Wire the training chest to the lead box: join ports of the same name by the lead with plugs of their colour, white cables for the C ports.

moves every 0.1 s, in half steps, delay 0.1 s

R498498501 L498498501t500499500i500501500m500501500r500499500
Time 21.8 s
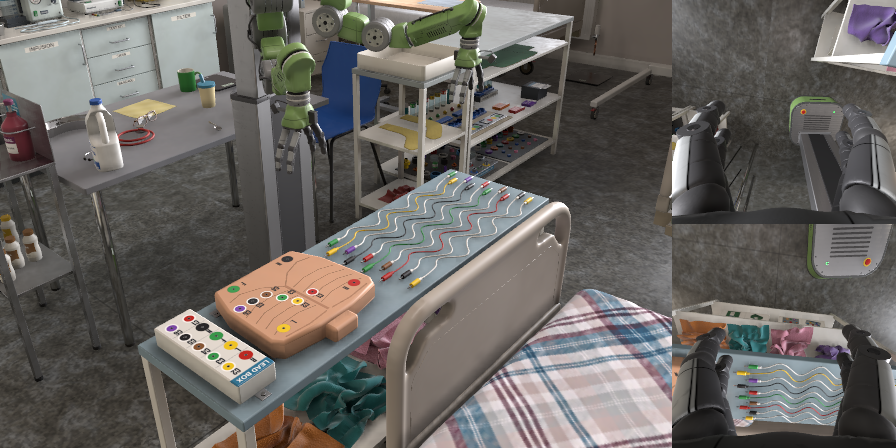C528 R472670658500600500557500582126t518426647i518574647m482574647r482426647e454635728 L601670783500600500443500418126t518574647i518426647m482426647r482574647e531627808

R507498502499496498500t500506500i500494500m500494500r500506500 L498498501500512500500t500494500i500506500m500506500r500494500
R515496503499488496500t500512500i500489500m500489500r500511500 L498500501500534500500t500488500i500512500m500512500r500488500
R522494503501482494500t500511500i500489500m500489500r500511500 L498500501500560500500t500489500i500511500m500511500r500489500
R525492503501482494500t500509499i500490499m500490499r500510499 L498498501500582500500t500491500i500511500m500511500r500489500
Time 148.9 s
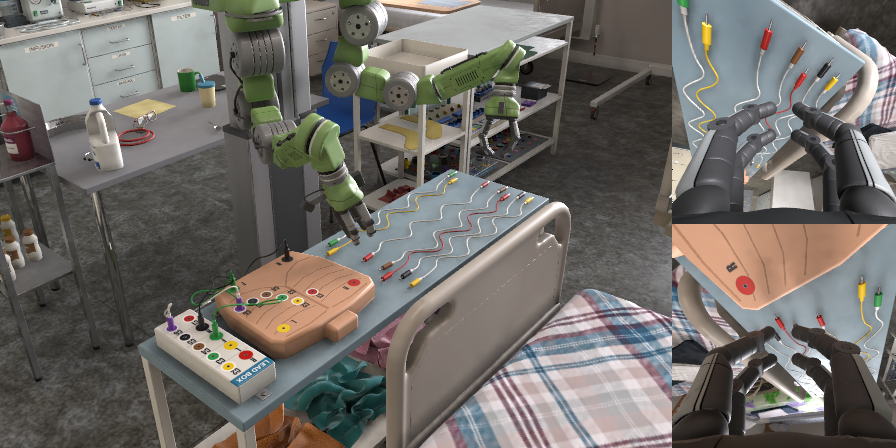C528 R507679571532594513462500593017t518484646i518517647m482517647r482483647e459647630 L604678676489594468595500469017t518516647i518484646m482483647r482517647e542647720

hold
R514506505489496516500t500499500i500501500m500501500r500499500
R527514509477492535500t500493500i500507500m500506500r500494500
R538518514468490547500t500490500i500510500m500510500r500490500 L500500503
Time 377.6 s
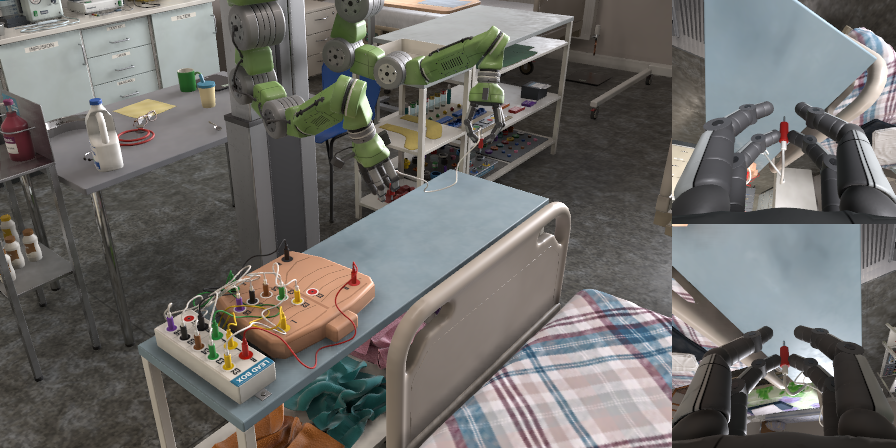C528 R522669604531594513462500593022t518481647i518519646m482512645r482489644e462641655 L593670681489594467595500469023t518520647i518480647m482489645r482511645e536637738

B494467499
B493462499
B492457500
B491451499
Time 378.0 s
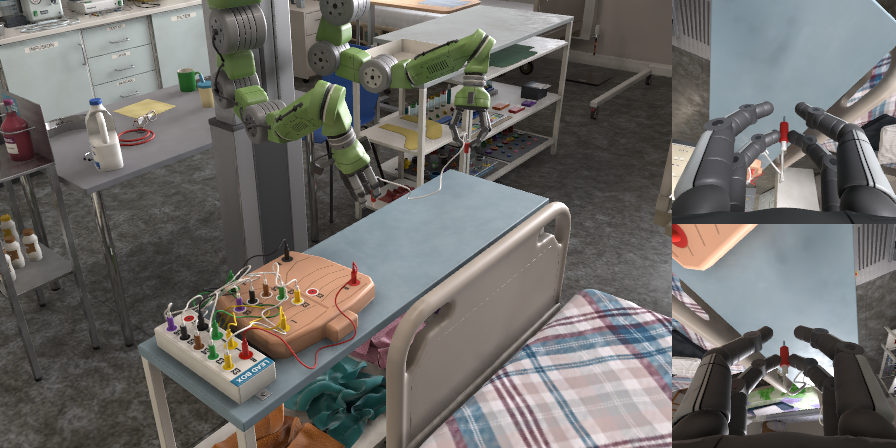C528 R507670594532594513463500593022t518481647i518519646m482512645r482489644e446641643 L579670670489594467595500469023t518520647i518480647m482489645r482511645e521637726

B490447499
B490443499
B489440499
B488438499
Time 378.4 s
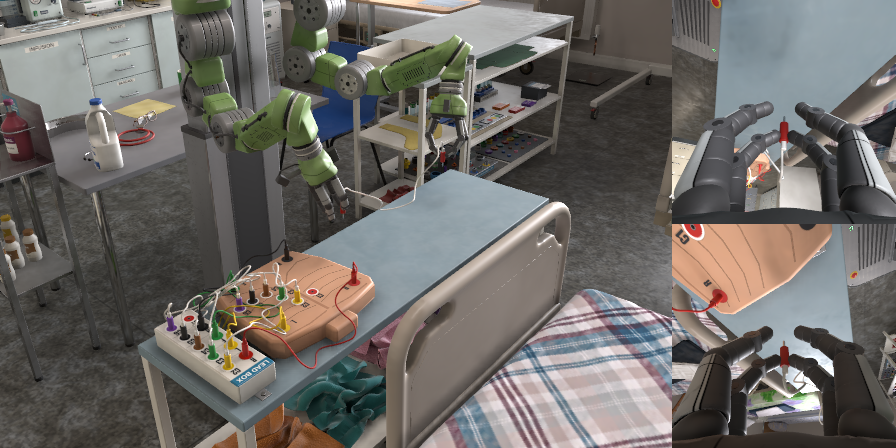C528 R491669581531594512463500593022t518481647i518519646m482512645r482489644e431641632 L562670657489594467595500468023t518520647i518480647m482489645r482511645e506637715

B488436499
R498498501 B488435499
B488435499
B488436499
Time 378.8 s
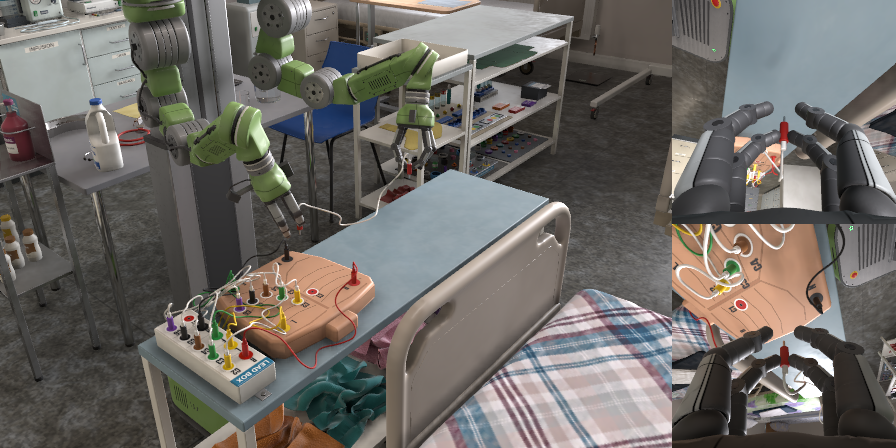C528 R467669564532594512463500593022t518481647i518519646m482512645r482489644e408641615 L539670639489594467595500468023t518520647i518480647m482489645r482511645e483637697

B488436499
B489438499
B489441499
B489444499
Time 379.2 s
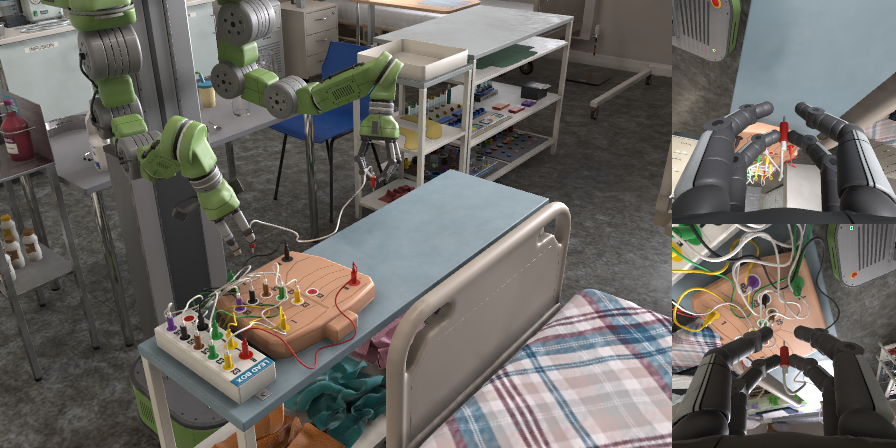C528 R443670546532594513463500593022t518481647i518519646m482512645r482489644e384641598 L515670622489594468595500468023t518520647i518480647m482489645r482511645e460637680

B490447499
B492452499
B492458499
B493463500
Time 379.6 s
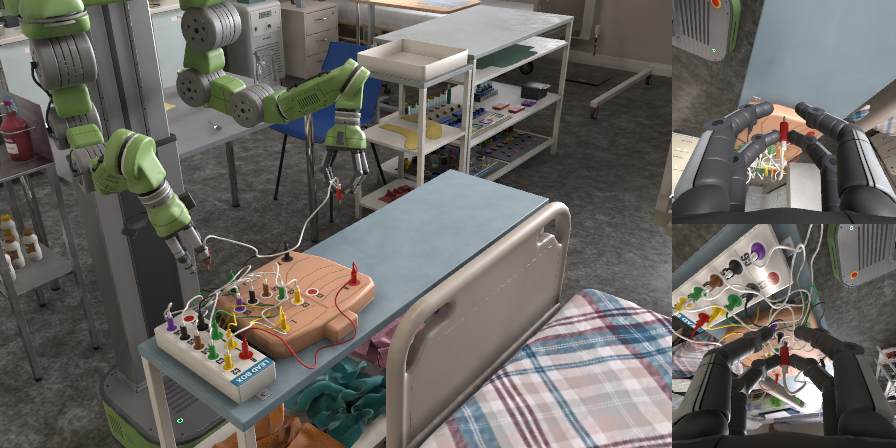C528 R423670532532594512464500593022t518481647i518519646m482512645r482489644e365641584 L496670607489594468595500468023t518520647i518480647m482489645r482511645e441637666

B494468500
B495474499
L501500504 B496481499
B498488500
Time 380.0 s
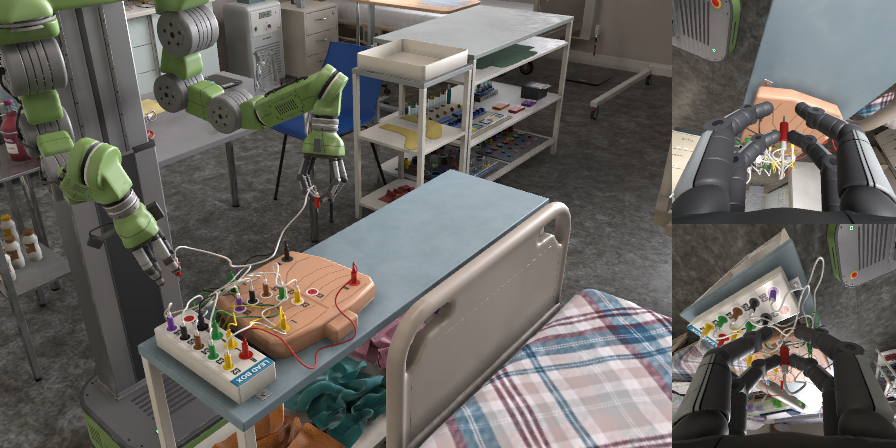C528 R411670523532594512464500593022t518481647i518519646m482512645r482489644e353641575 L484670598489594468595500467023t518520647i518480647m482489645r482511645e429637657

B499495500
hold
hold
hold
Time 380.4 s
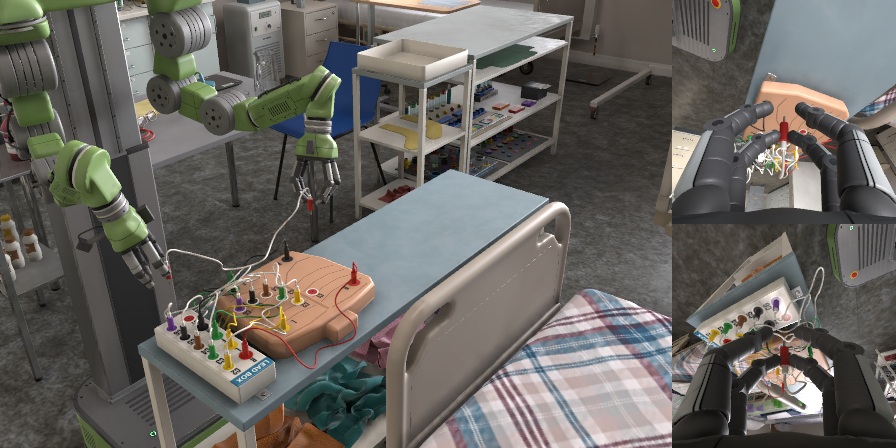C528 R409670522532594512464500593022t518481647i518519646m482512645r482489644e350641573 L482670597489594468595500467023t518520647i518480647m482489645r482511645e426637655

hold
hold
hold
hold
